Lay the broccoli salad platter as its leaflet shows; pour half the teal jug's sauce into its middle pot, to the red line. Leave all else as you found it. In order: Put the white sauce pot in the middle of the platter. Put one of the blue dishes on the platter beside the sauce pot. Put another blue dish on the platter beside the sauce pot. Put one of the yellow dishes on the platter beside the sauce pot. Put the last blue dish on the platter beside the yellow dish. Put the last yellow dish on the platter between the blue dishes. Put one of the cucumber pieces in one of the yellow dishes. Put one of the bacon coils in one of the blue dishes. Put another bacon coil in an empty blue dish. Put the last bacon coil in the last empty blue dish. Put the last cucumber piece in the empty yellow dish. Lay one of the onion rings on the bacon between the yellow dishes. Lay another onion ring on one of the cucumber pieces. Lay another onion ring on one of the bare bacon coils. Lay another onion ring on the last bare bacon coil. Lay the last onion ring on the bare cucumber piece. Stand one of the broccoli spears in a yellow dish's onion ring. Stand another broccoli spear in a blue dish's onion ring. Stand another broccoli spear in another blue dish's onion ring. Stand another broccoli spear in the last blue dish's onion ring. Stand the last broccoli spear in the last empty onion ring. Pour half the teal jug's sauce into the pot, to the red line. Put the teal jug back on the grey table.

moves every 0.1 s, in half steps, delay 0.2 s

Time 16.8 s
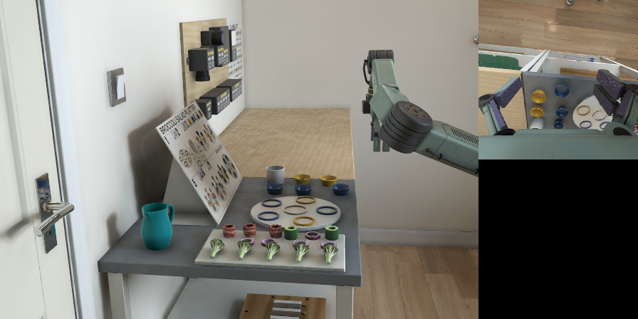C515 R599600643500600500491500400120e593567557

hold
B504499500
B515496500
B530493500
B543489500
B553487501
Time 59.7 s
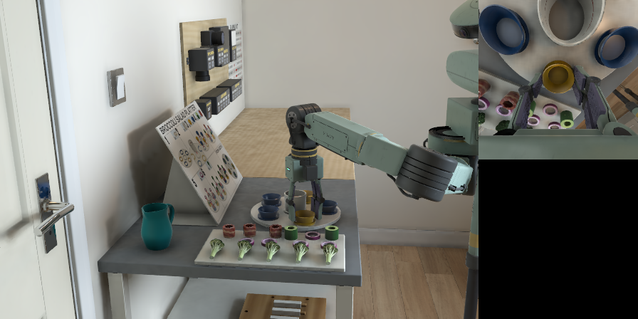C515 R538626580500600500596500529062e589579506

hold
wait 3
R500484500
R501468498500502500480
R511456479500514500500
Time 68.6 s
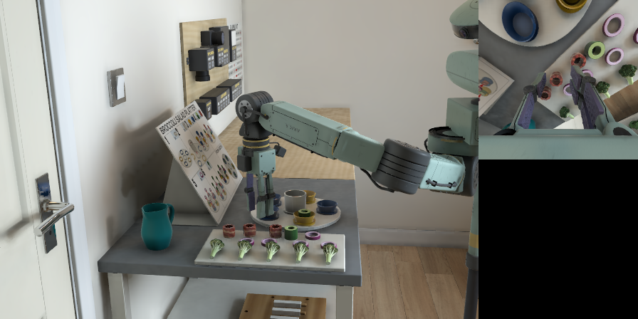C515 R505617563501600500550500414044e578576514

hold
hold
hold
R498508500
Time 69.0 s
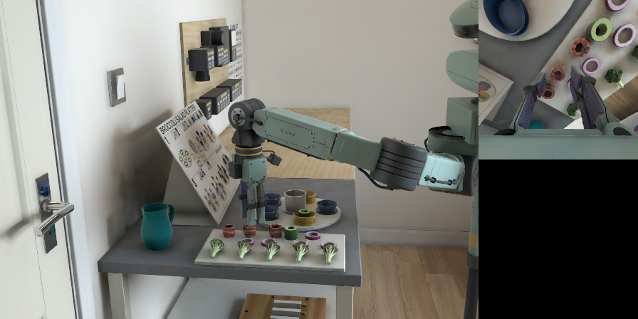C515 R503619563500600500546500411044e578577514

R498516500
R498520500
R498520500
hold
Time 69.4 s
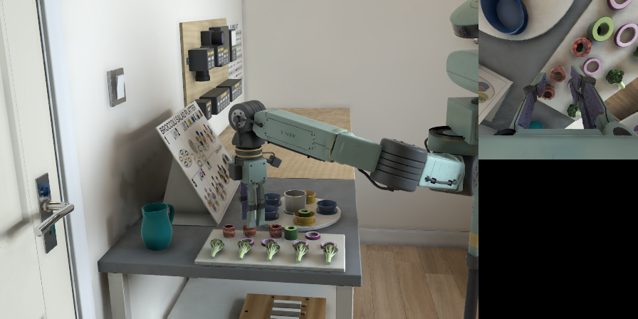C515 R503622563500600500546500411044e577578514

R500504500
hold
R500500500500500500482
hold
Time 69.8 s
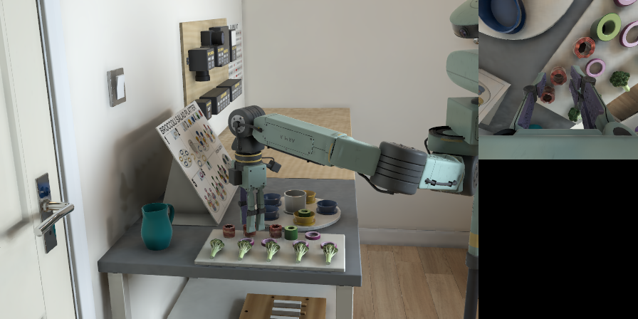C515 R503624563499600500546500411044e577579514

hold
hold
hold
hold
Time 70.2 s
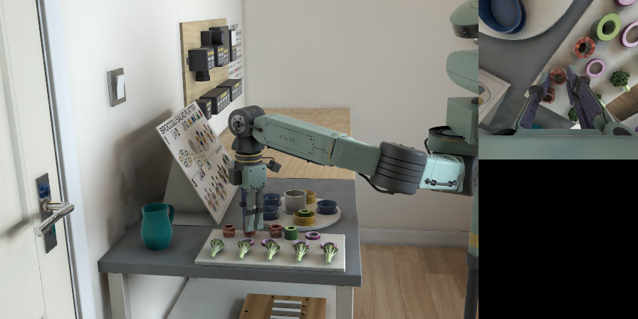C515 R503624563499600500546500411030e577579514

R500502500500500500495
hold
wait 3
R500486500
R503470505
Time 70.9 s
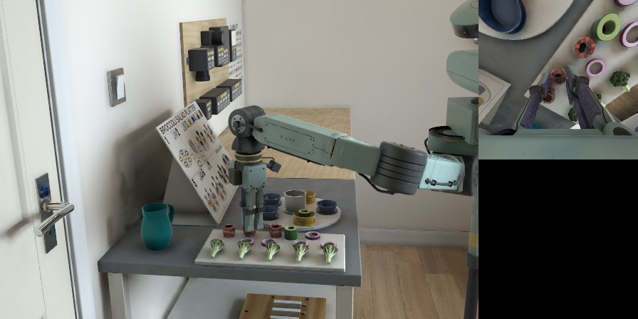C515 R503624563499600500546500411029e577579514

R512452524
R522446548
R535458576500500498500
R543480595
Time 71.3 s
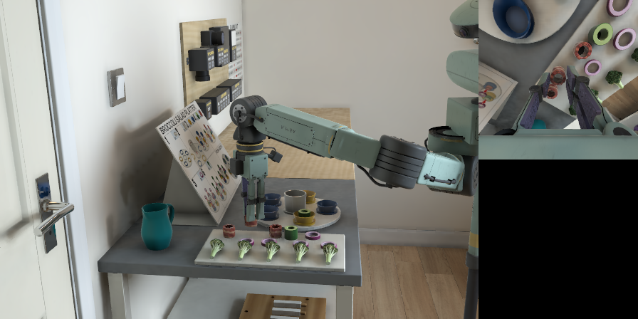C515 R505615568499600500546500411029e577574516

R543500593
R537510580
R525518554
R515522529
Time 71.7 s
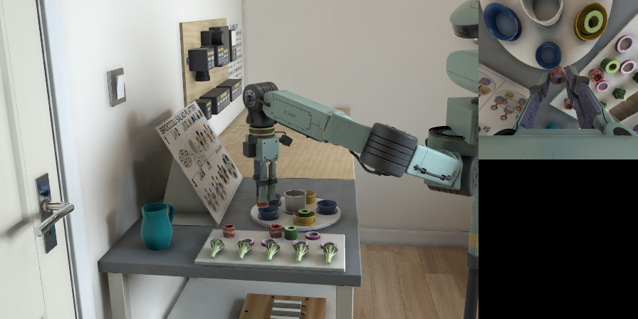C515 R514613587500600499546499411029e573571522

R505516511
hold
hold
hold
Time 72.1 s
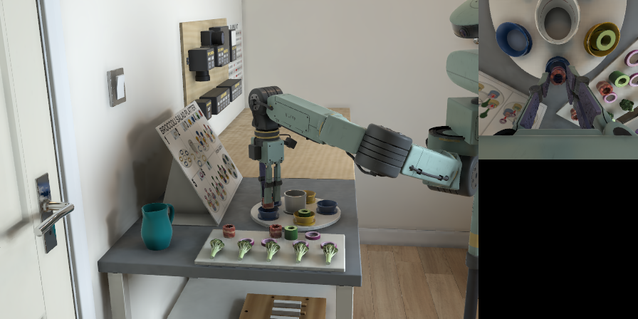C515 R515616591500600500546500411029e572572522

R500508498
R500516498
R500518498
R502518500
R502518500
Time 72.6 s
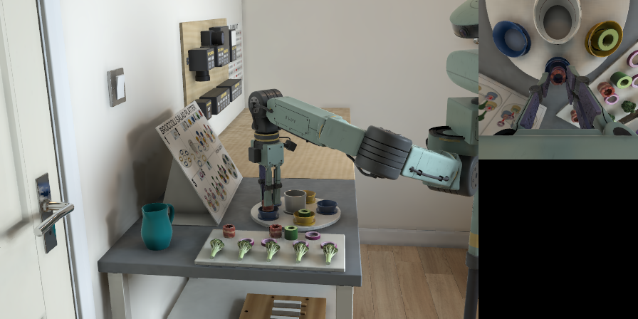C515 R515619591500600500546500411029e571573522

R500516500
hold
R500502500
hold
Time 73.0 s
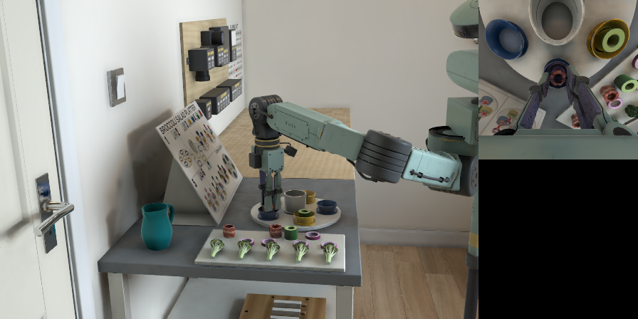C515 R516622591500600500546500411029e571575521

hold
R500500500500500500511
hold
hold
hold
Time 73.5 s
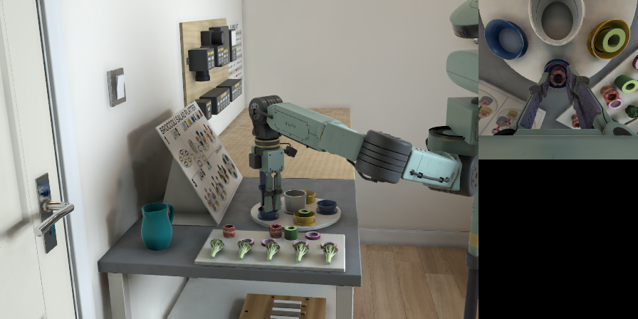C515 R516622591500600500546500411034e571575521

hold
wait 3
R498484499500500500503
R492468492
R472464468
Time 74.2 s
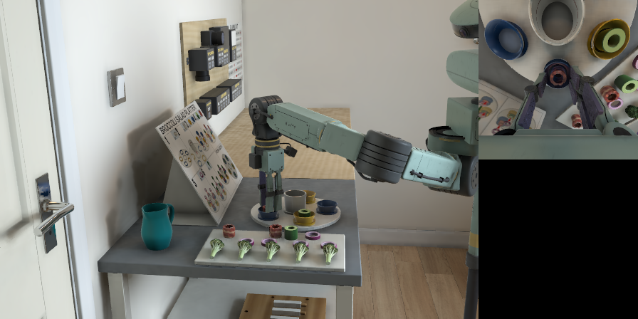C515 R515621590500600500546500411042e571574521

R449470442
R432482420
R426496413
R424506413
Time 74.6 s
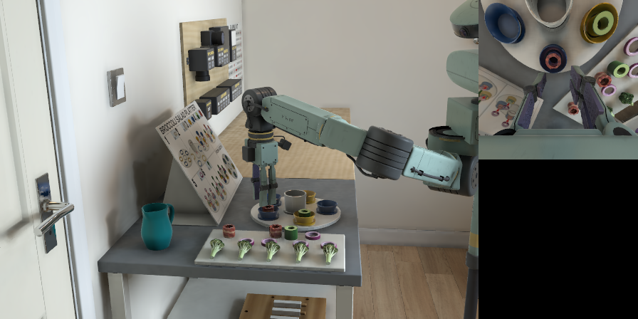C515 R506614579500600500546500411043e572573521

R435516425
R455524449
R477526475
R491518490
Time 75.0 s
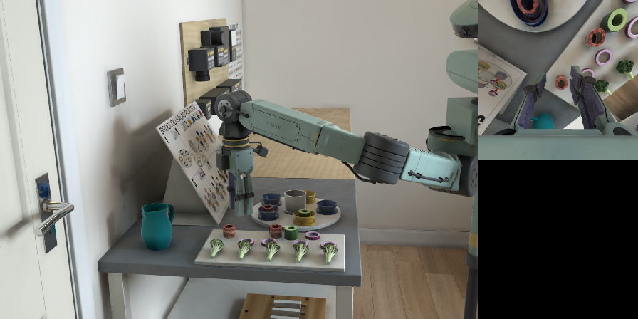C515 R493616564501600500546500411043e570577522

hold
R500500500500500502500
hold
R498502500
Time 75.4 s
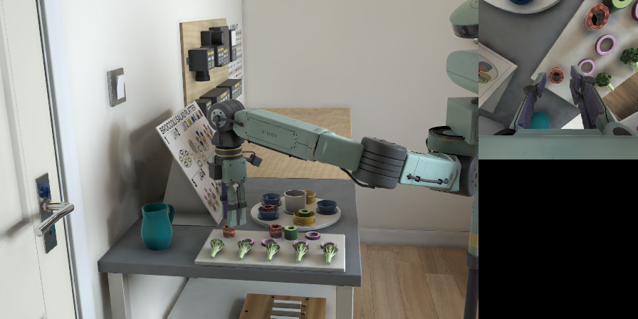C515 R492619562500600500546500411043e570578521

R494508501
R492516502
R494520501
R496520501
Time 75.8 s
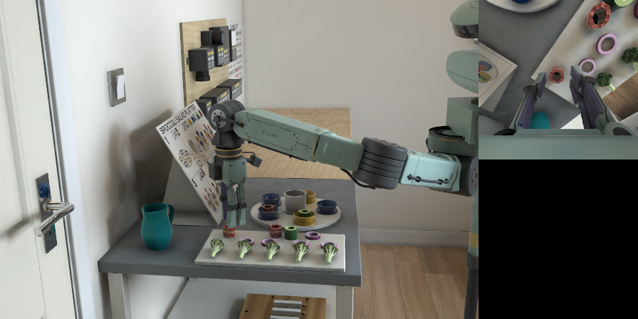C515 R491621562500600500546500411043e569579521

R498512500
hold
R500500500
R500500500500500500483
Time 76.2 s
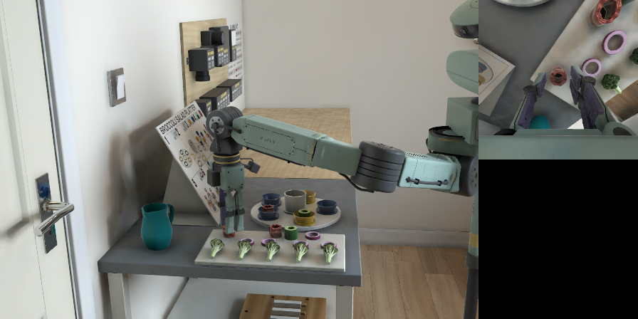C515 R490624562500600500546500411043e569580521

hold
hold
hold
hold
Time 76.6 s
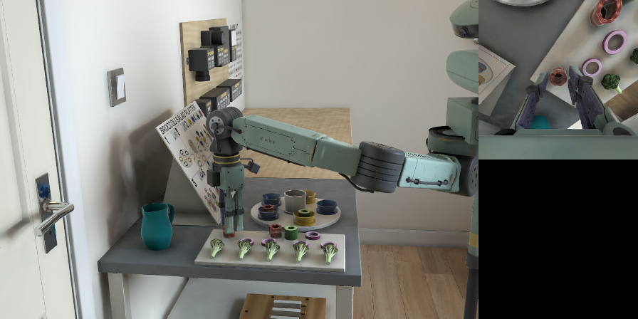C515 R490624562500600500546500411031e569580521

hold
R500500500500500500495
hold
hold
